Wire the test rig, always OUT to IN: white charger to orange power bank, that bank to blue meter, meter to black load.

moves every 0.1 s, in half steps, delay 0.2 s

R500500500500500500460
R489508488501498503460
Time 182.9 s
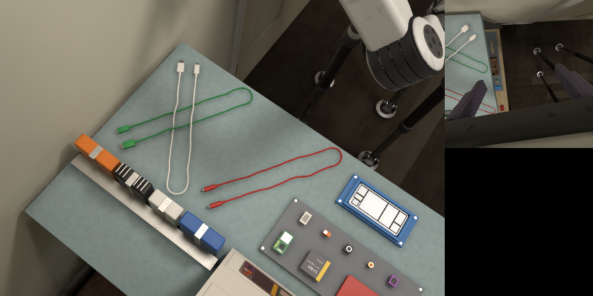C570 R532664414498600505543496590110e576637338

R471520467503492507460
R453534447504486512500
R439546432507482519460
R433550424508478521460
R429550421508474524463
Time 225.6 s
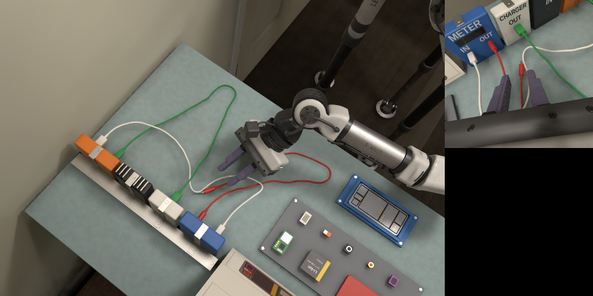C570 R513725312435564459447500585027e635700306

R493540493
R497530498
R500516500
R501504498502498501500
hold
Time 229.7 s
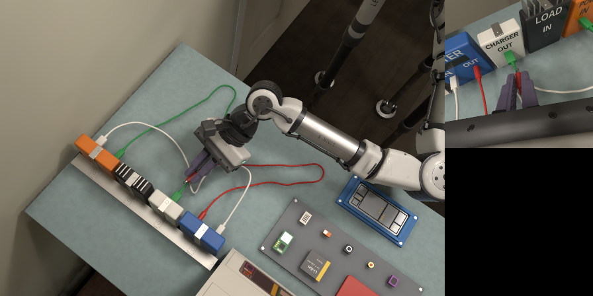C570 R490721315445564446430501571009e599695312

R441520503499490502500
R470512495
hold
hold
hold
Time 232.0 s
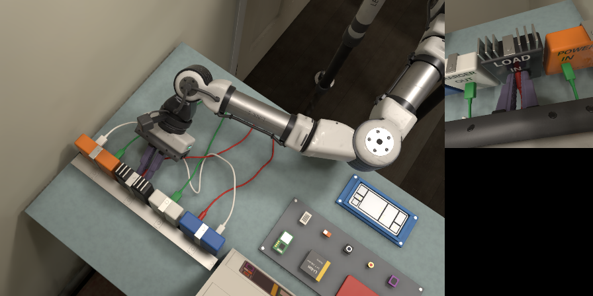C570 R470725314455564437419501559009e582691321

hold
hold
R500500500500500500536
hold
hold
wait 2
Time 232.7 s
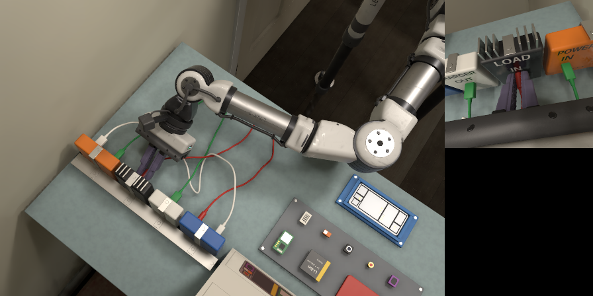C570 R470725314454563437420501559012e582691321

hold
hold
hold
R506486509
R515460524
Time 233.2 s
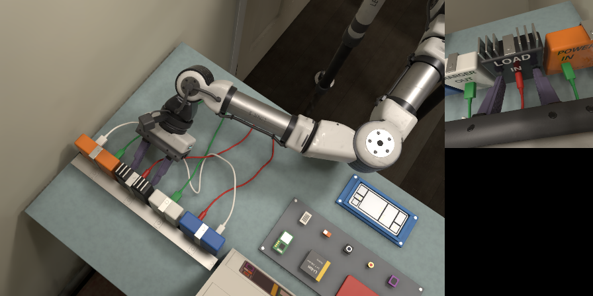C570 R470725314454563437420501559045e582691321

R530434543
R542422560
R551418573e503436492
R554420579501500498500
R555422580
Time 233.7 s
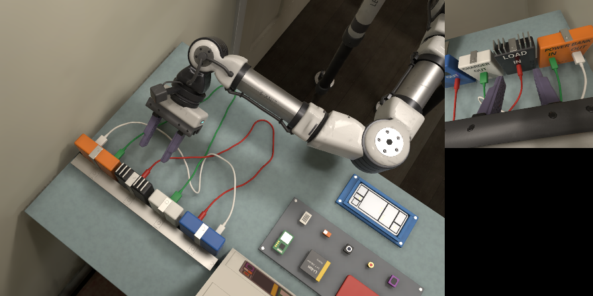C570 R479709327454563437420500560045e584682319

R552430578504500498500e503386507
R545440567e506362513
R537452550e505408515
R522472533
R509490513
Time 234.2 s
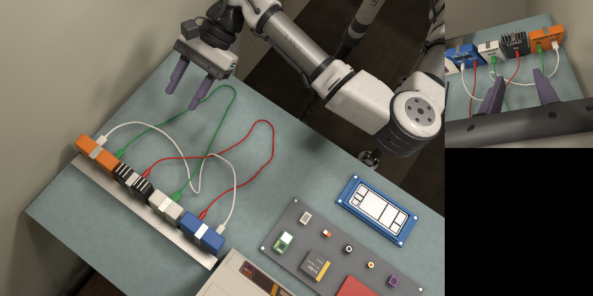C570 R490691345454564438420500560045e584661320

hold
hold
hold
R480514490498500499481
R459532479
R439548468499498502500
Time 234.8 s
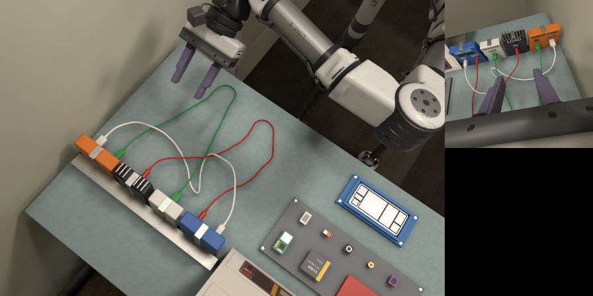C570 R491690347454564438420500560045e584657321

R428556464498500503500
R423560460
R422562459496500502500
R423564458496500502500
R427566458498502503500
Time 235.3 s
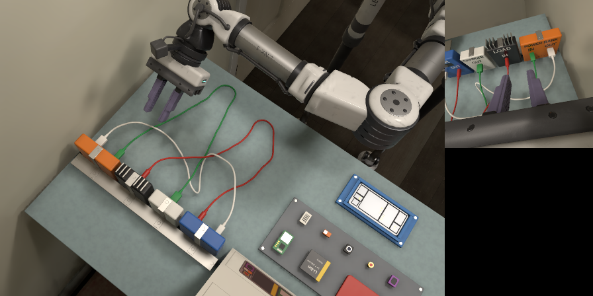C570 R474704338454563437419501559026e577664324

R436566459498502503500
R447562464
R462552474
R477538480
R489520488499500502500
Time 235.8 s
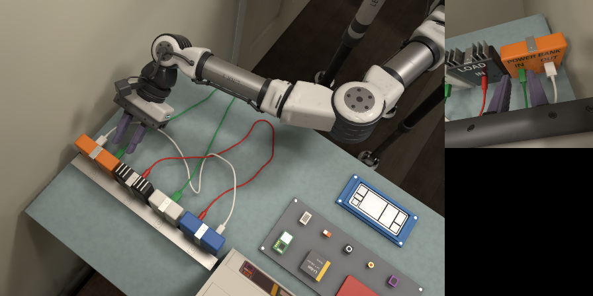C570 R457721327454561436419501559026e569674331

R496506495
hold
hold
R500500500500500500474
hold
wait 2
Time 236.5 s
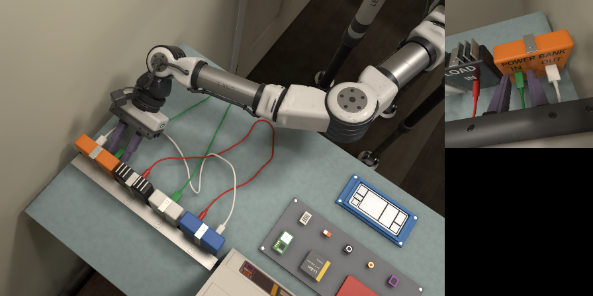C570 R455725325453560435419501559026e567678333

hold
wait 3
R498500499
R496500495
R494500491
R491500487
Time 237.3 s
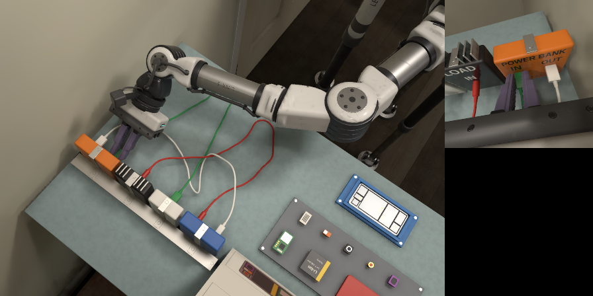C570 R455725325454561435419501559012e567678333

hold
hold
R496500495
R502500501
hold
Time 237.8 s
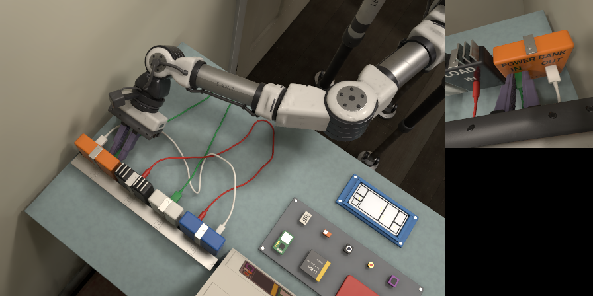C570 R455725325454561436419501559012e567678333

R502500501
hold
hold
R502500501500500500514
hold
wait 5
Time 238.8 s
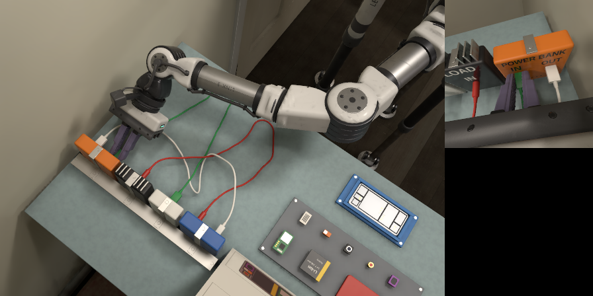C570 R455725325453560435420501559012e567678333

hold
R506488506
R514468516
R530446527
R550434537
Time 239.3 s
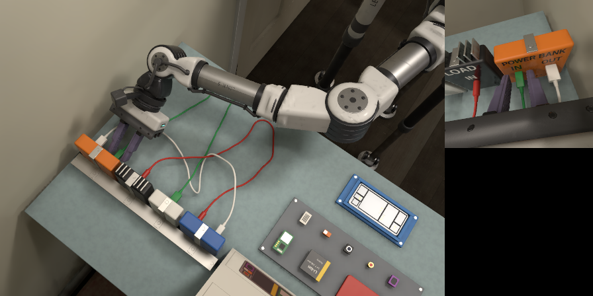C570 R456723326453560435419501559026e568676332

R564432541501500498500
R571432541502500497500
R576434541504500498500
R579436543504500498500
R577440540504498498500
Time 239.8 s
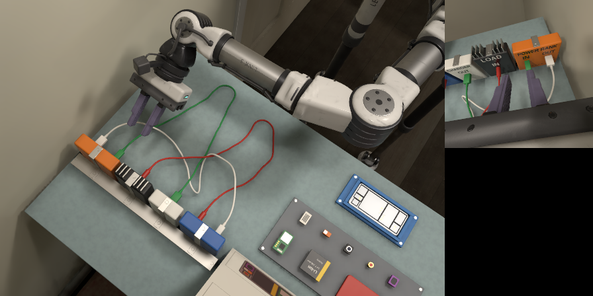C570 R469707335453561436420501560026e574668326

R570446535504498498500e526460488
R559456530502500497500e521466492
R546466525
R529480514
R513490506
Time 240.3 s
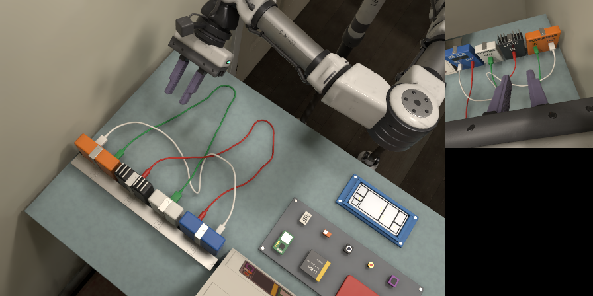C570 R490691346454563438420500560026e584657321

R502498501501498498500
hold
R500502500
hold
hold
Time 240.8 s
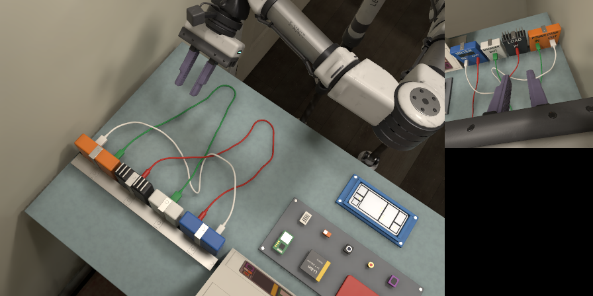C570 R492689348455564438419500559026e584656321

hold
hold
hold
hold
hold
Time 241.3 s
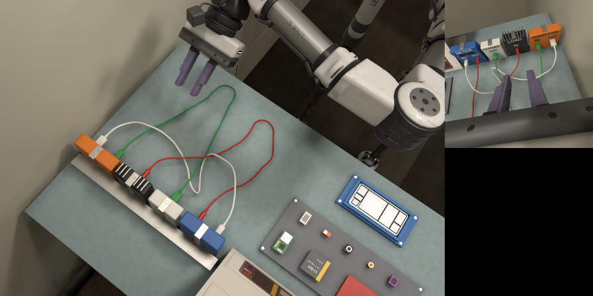C570 R492689348455564438419500559026e584656321

hold
hold
hold
hold
hold
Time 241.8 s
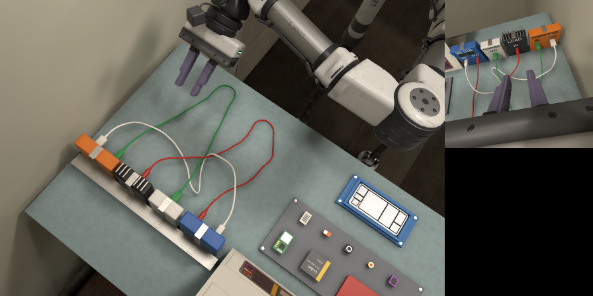C570 R492689348455564438419500559026e584656321

done
